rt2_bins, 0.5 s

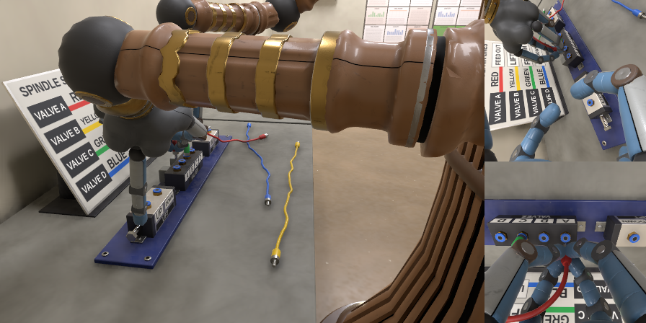R 648 64 124, 8 0 -100, 70 71 5, 8, tips 0 -12 177, 13 -1 178, 2 15 178, -14 1 178. L 596 281 222, 18 -84 -52, -98 -11 -15, 27, tips 0 23 163, 146 0 157, 0 -23 163, -146 0 157. Base. Camera 359 855 414, 15 -91 -38, -99 -16 0

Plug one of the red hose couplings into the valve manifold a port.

0 128 128 126 128 128 128 255 128 128 128 128 129 128 127 128 128 128 127 129 128 128 128 128 128 128 220 128 128 128 128 128 128 128 128 128 128 128 128 128 128 128
